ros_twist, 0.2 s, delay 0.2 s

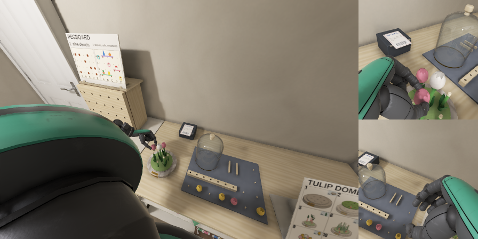R 420 -161 480, -18 38 -91, 91 42 -1, 30, tips 15 24 125, 21 69 126, 4 70 125, -12 70 122, -28 72 109. L 298 476 167, 1 -67 -74, -100 -1 -1, 11, tips 14 -29 124, 15 -64 126, 7 -45 63, -10 -43 56, -22 -42 51. Base. Head 42 38. Camera 66 58 716, 58 53 -62, 67 -74 0

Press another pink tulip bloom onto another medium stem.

right_twist: {linear: {x: 0.000, y: 0.000, z: 0.000}, angular: {x: 0.00, y: 0.00, z: 0.00}}
right_gripper: {position: 0.030}
right_thumb: {thumb_x: 0.000, thumb_y: 0.000, thumb_z: 0.000}
right_index: {index_x: 0.000, index_y: 0.000, index_z: 0.000}
right_middle: {middle_x: 0.000, middle_y: 0.000, middle_z: 0.000}
right_ring: {ring_x: 0.000, ring_y: 0.000, ring_z: 0.000}
right_little: {little_x: 0.000, little_y: 0.000, little_z: 0.000}
left_twist: {linear: {x: -0.021, y: -0.014, z: -0.005}, angular: {x: 0.00, y: 0.00, z: 0.00}}
left_gripper: {position: 0.000}
left_thumb: {thumb_x: 0.000, thumb_y: 0.000, thumb_z: 0.000}
left_index: {index_x: 0.000, index_y: 0.000, index_z: 0.000}
left_middle: {middle_x: 0.000, middle_y: 0.000, middle_z: 0.000}
left_ring: {ring_x: 0.000, ring_y: 0.000, ring_z: 0.000}
left_little: {little_x: 0.000, little_y: 0.000, little_z: 0.000}
cmd_vel: {linear: {x: 0.000, y: 0.000}, angular: {z: 0.00}}
head: {pan: 0.00, tilt: 0.00}
